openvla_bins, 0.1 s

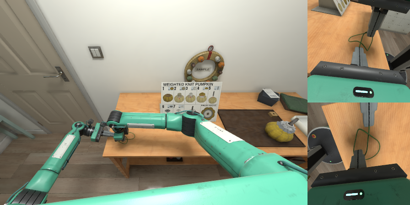R -192 227 736, 0 68 73, -2 -73 68, 1. L -270 215 773, 94 24 26, 0 73 -68, 1. Base. Camera 763, 0 -68 -73

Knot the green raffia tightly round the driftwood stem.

131 119 117 128 122 138 0 128 128 128 128 128 128 0 128 128 128
